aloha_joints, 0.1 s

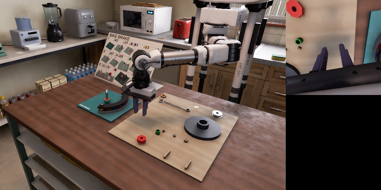R joints -33 98 95 79 81 87 128, 836 -70 68, 0 0 -100, 11 -99 0, 30. Torso joints 661. Base. Camera 1441 361 536, -73 -51 -46, -58 81 2
[-0.568, 1.708, 1.660, 1.372, 1.414, 1.512, 2.235, 0.27, 0.661, 0.000, 0.000, 0.000]

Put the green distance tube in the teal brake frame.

[-0.655, 1.692, 1.672, 1.353, 1.431, 1.499, 2.327, 0.27, 0.661, 0.000, 0.000, 0.000]
